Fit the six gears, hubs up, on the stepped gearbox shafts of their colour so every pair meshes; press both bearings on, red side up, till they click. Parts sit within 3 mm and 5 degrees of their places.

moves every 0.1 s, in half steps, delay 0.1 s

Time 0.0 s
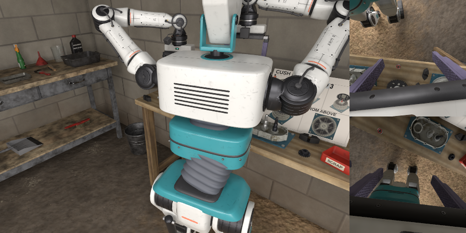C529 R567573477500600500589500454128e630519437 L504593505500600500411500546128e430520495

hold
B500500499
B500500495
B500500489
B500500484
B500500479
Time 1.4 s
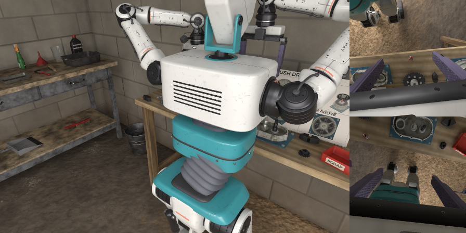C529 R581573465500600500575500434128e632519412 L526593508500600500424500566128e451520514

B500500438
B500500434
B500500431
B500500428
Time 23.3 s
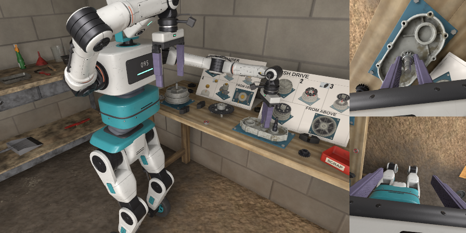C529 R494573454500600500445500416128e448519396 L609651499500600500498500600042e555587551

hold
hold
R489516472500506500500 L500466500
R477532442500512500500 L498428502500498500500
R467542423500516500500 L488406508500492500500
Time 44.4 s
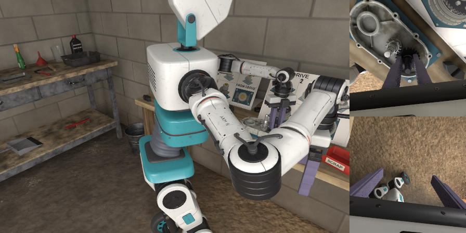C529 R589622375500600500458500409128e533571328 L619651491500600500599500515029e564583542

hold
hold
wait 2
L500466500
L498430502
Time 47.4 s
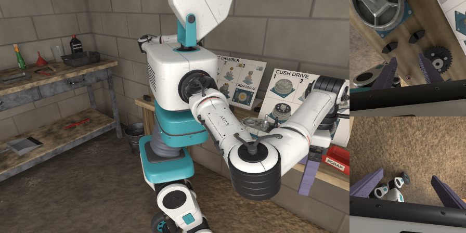C529 R589622375500600500458500409128e533572328 L527619572501600500594499533058e454563590

L419492573502494502500e421494439
L419494571500494502500e435502443
L417496574500496502500e443502445
L417498574502496502500e455502451
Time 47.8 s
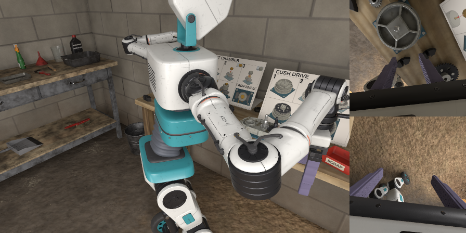C529 R589622375500600500458500409128e533571328 L507618590501600499593500537058e433562573

L419500573502494502500e465500459
L419504573e471502465
L419516571502496500500e481502472
L425532567502494500500e486506478
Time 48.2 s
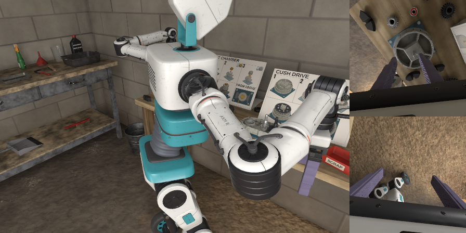C529 R589622375500600500458500409128e533571328 L491618604500600499592500540058e428562566

L435554561502494502500e488512484
L445574551502496502500e494514492
L459590539502496502500e496518496
L471596529502494500500e500524502
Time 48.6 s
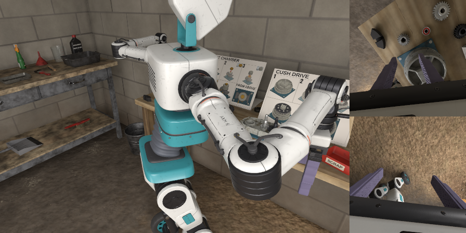C529 R589622375500600500458500409128e533572328 L476629618500600499590500543058e425564563

Re498500500 L484584518502496500500e502522504
L492564510e504516506
L498534504e502510502
L500510500
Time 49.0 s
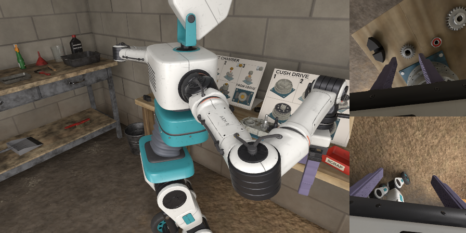C529 R589622375500600500458500409128e533572328 L472647622500600499589500546058e426569564

hold
hold
L500522504500498500486
L500546504
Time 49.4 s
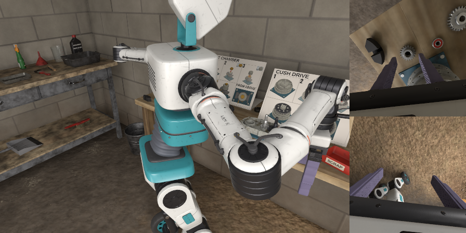C529 R589622375500600500458500409128e533571328 L472649622500600500589500546058e425570564

L500548504
L500536502
L500520500
L500510500
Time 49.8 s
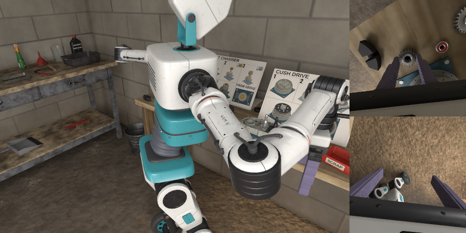C529 R589622375500600500458500409128e533571328 L472658623500600500588500547044e427571566

hold
hold
L502500500500500500460
L502500498500500500460
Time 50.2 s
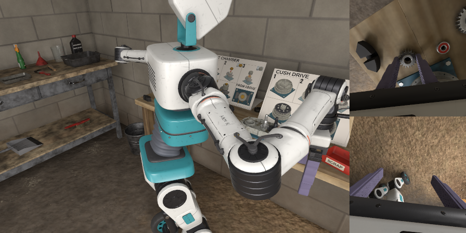C529 R589622375500600500458500409128e533571328 L472659623500600500588500547044e427572566

L500500498500500500460
L498500500
L500500500500500500468
hold
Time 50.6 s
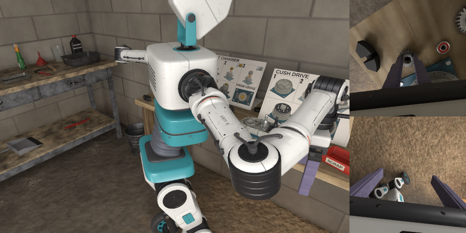C529 R589622375500600500458500409128e533571328 L472659623500600500588500547027e427571566

L500500500
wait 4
L502466500500502500500e494498492
L502428498500504500500e494488492
L504404494500508500500e492476490
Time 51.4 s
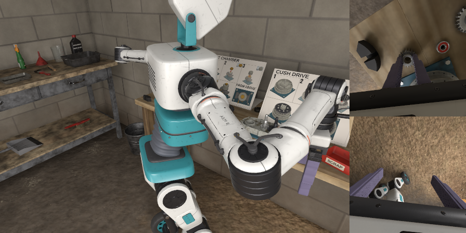C529 R589622375500600500458500409128e533572328 L472657623500600500589500546027e426571565

L510396490500512500500e494472494
Re498494498 L518398484500514500500e498474496
L530402475500514500500e504476504
L541410463498514500500e504478504
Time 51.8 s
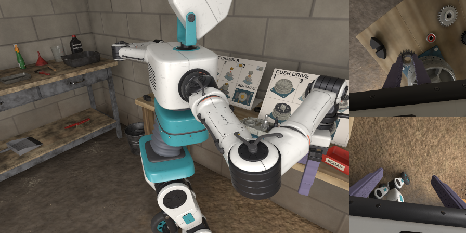C529 R589622375500600500458500409128e533571328 L475632620500600501593499538027e425565563

L553420453498514500500e508482512
L563440443498514500500e512492518
L573460437500514500500e516490522
L579480431498514500500e523498530
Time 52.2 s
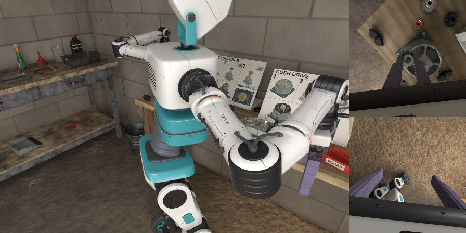C529 R589622375500600500458500409128e533571328 L487616609500600501596500528027e427562566

L581492429498514500500e525496534
L581498429498514498500e533478535
L583502426498514498500e541476541
L583504426498512498500
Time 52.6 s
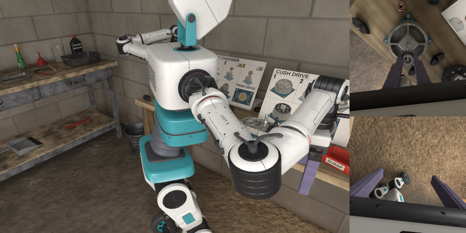C529 R589622375500600500458500409128e533571328 L502614595500600501598500518027e432559572

L583506428500512498500
L583508428500514498500
L583510428498514500500
L583510428498514500500
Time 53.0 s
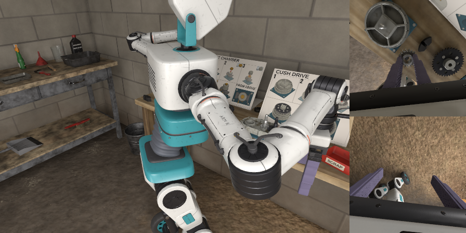C529 R589622375500600500458500409128e533571328 L520616579500600501600500508027e446558584

L581510429498514498500
L581508427498514498500
L581508427500514500500
L581510429500514500500e642536519
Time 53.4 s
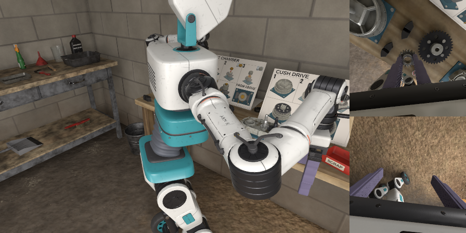C529 R589622375500600500458500409128e533571328 L538618563500600500600500497027e472565597

L581510429500514498500e632526504
L583508428500514498500
L581508427498514498500
L581508427498514498500e613512468
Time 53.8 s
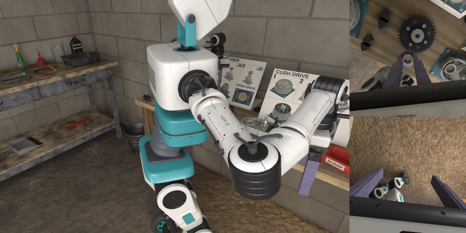C529 R589622375500600500458500409128e533571328 L556620547499600501599501487027e504572597

L581508427500514498500e605494462
L581510429500514498500e599484454
L581510429500514498500e591492450
L581508429498514498500
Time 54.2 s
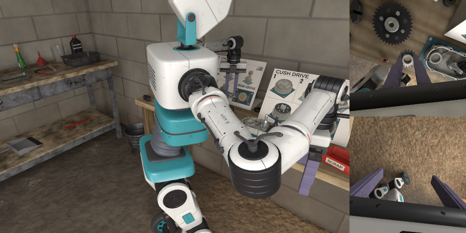C529 R589622375500600500458500409128e533571328 L573623531499600501597501477027e529572588

L581508429498514498500
L583508428498514498500
L583510428500514498500
L581510429500514498500
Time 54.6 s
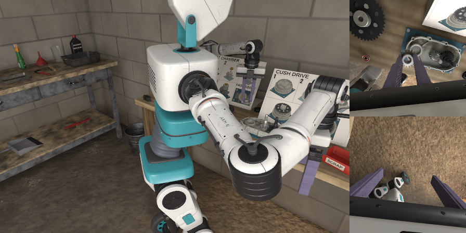C529 R589622375500600500458500409128e534572328 L591625515499600500594501466027e547572574

L579514433498514498500
L563524447498512496500
L543528465500508496500
L522520484
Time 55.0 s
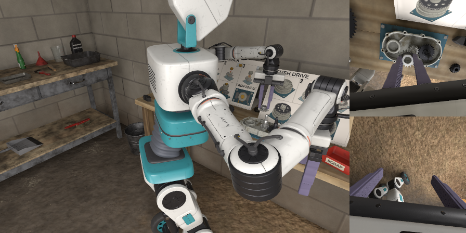C529 R589622375500600500458500409128e534572328 L607628501499600501590501457027e559573557

L508506496498502498500
hold
hold
L498518502
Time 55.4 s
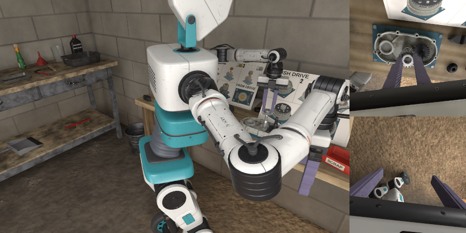C529 R589622375500600500458500409128e533572328 L610631499500600500590500456027e560574555

L498536502
L500544502
L500540500500496500500
L500528500500484500500
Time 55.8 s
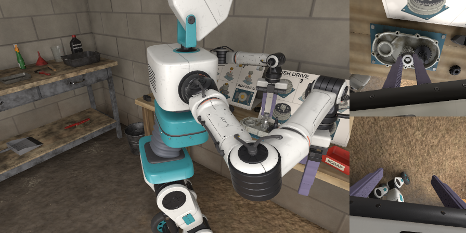C529 R589622375500600500458500409128e533572328 L610639499500600500590500456027e559578555

L500514500500470500500
L500506502500462500500
L500506502500462500500
L500504502500462500500
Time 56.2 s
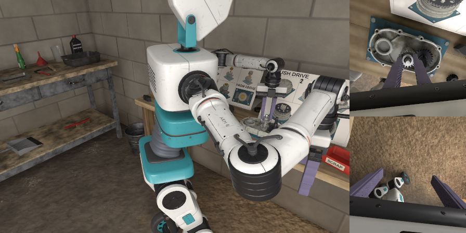C529 R589622375500600500458500409128e533572328 L609642499500600500597500474027e559579555

L500504502502466500500
L500502502502478500500
hold
hold
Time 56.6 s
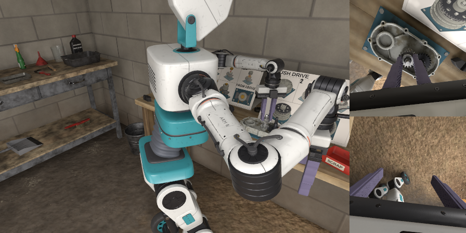C529 R589622375500600500458500409128e533572328 L610643499500600500600500497027e559580555

L500506502
L500514500
L500516500
L500512500500502500515
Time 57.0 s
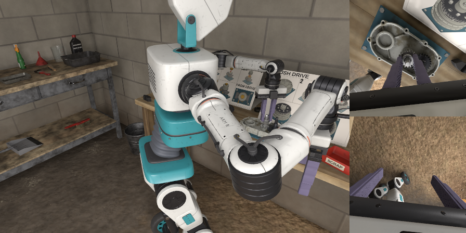C529 R589622375500600500458500409128e533572328 L610644499500600500600500498027e559581555

L500506500
L500502500500500500500
hold
hold
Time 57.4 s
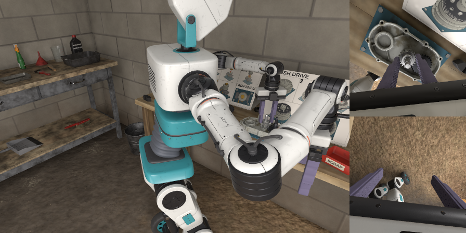C529 R589622375500600500458500409128e533572328 L610646499500600500600500498042e559582555

hold
L498466500
L494432506
L476424524500496500500
L455438543500492502500
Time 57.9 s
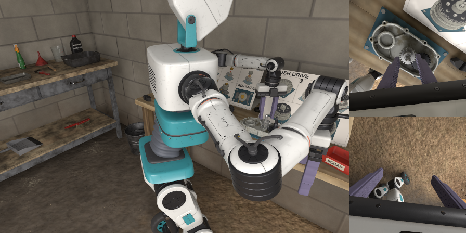C529 R589622375500600500458500409128e533572328 L609638500500600500600500498042e559578556

L439462563500490500500
L429486575500490500516
L423500579500490502500
L425502581500490502500
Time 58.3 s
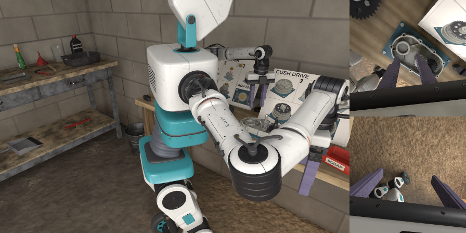C529 R589622375500600500458500409128e533572328 L597629512501600500600499504042e550575570

L428502583500490502500
L428502585500490504500
L430502585500490504500
L432502587500490502500
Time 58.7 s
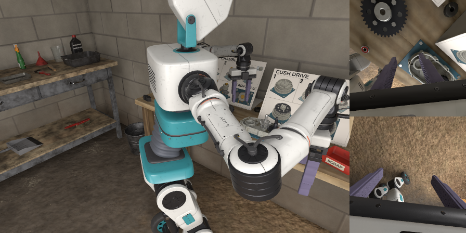C529 R589622375500600500458500409128e533572328 L581630530501600500599499512058e532576586

L434502589500490502500
L436502589502490502500
L440500591502490502500
L442500591500490502500
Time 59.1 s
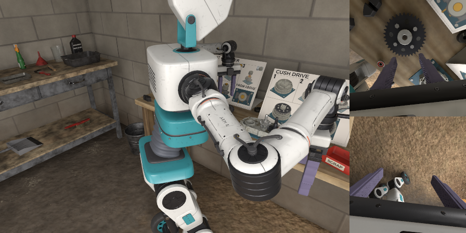C529 R589622375500600500458500409128e533572328 L567630550501600500598499520058e508575596

L442502593500490502500
L444500595502490500500
L448500595502490500500
L450500595500490502500
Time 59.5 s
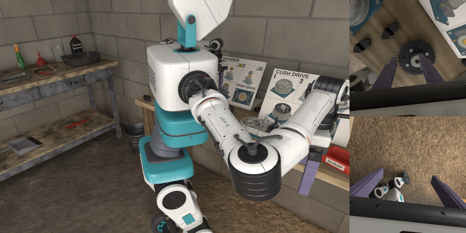C529 R589622375500600500458500409128e533572328 L553630573501600500596499528058e479569598

L450502597500490502500
L452500599502490500500
L454500599502490500500e450492487
L458500599500490500500e464496487
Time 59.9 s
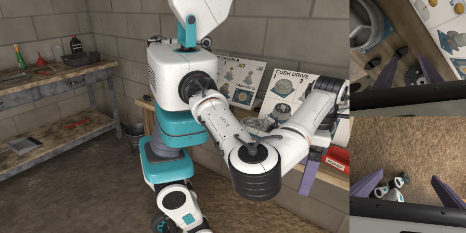C529 R589622375500600500458500409128e533572328 L543630592500600500594500534058e468565595

L460500601500490500500
L460502601502490502500
L464500603502490500500
L466502603502490500500
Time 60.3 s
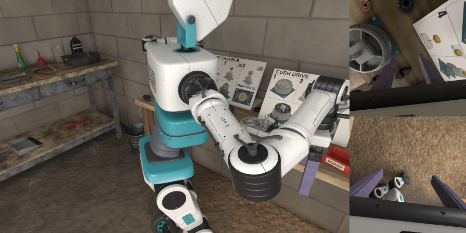C529 R589622375500600500458500409128e533572328 L534630614500600499591500541058e462564593

L468510603502490500500
L472524599502490500500
L478552582502490500500
L483574564502490500500
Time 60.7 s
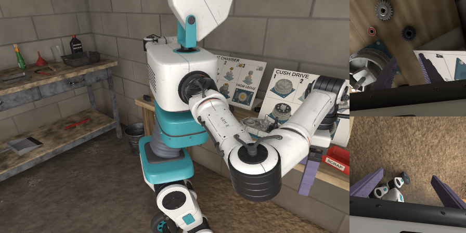C529 R589622375500600500458500409128e533572328 L527633636500600499588500548058e465565594

L491572544504492502500
L497558528504494500500
L498534514502496500500
hold
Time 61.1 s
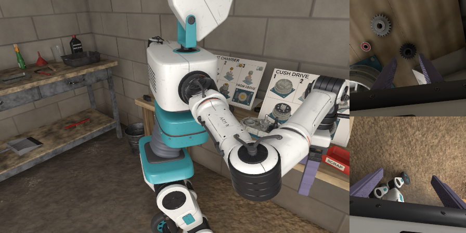C529 R589622375500600500458500409128e533572328 L524647647500600500585500553058e470567596

hold
hold
hold
hold
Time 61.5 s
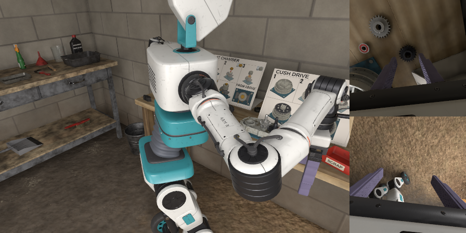C529 R589622375500600500458500409128e534572328 L524648647500600500584500554058e470567596

L500524500500500500486
L500546500
L502548500
L502536500
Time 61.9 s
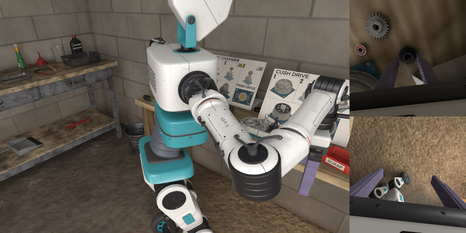C529 R589622375500600500458500409128e534572328 L524655647500600500584500554044e472568596

L500522500
L500512500
hold
hold
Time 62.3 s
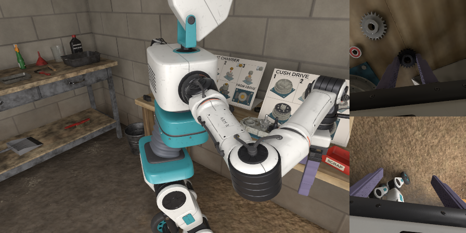C529 R589622375500600500458500409128e534572328 L524659647500600500584500554044e473569597

L500500500500500500460
L500500500500500500460
L500500500500500500460
L500500500500500500470
hold
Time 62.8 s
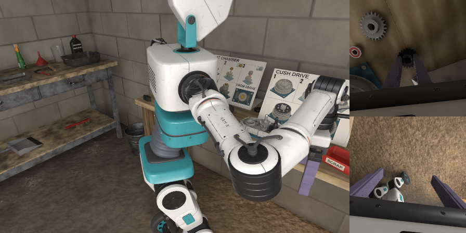C529 R589622375500600500458500409128e534572328 L524659647500600500584500554030e473569597

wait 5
L500466496500502500500
L504430492500504500500
L508404482500508500500
L513398470500512500500
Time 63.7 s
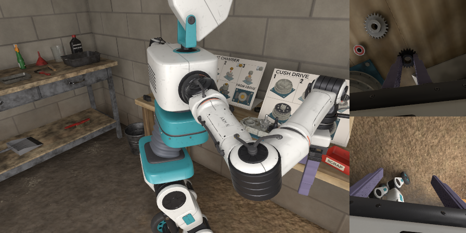C529 R589622375500600500458500409128e534572328 L524649646500600500585500552030e469566596

L517400462500512500500e480494496
L521408452498512500500e486502496
L531434433498514500500
L540462415498514500500
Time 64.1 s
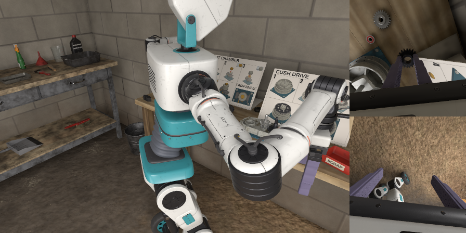C529 R589622375500600500458500409128e534572328 L529628636500600500590500544030e466566595

L546482405500512500500
L548496401498512500500
L550502399498514500500
L550502401498514500500
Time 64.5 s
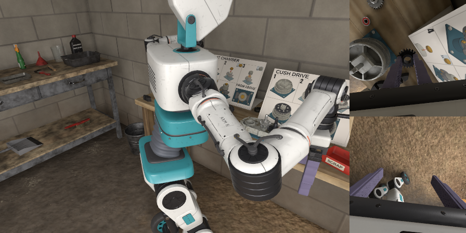C529 R589622375500600500458500409128e534572328 L537625619500600501593500536030e466565595

L550500401498514500500
L552500401498512500500
L554502403498512500500
L554500405498514500500
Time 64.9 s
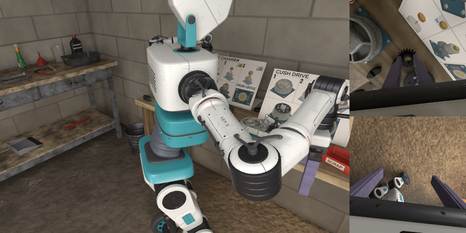C529 R589622375500600500458500409128e534572328 L548626597500600501597500526030e474567597

L554500405498514498500
L554500405498514498500e580514505
L554500405498514500500e586510500
L556500405500512500500
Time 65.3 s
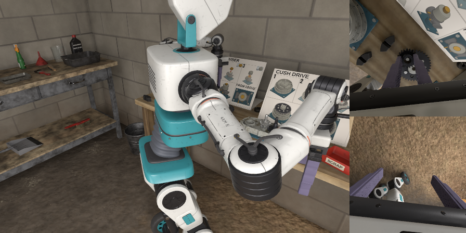C529 R589622375500600500458500409128e534572328 L560626576500600500599500516030e489571599

L558500407500512500500
L558500409498514500500
L558500409498514498500
L558500407500512498500
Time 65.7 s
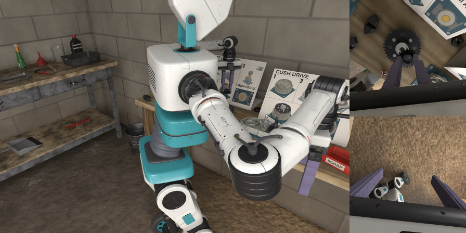C529 R589622375500600500458500409128e534572328 L574626553499600500600501505030e517574594

L560500409500512500500
L560500411500514500500e593496448
L562500411498514498500
L562498409498514498500
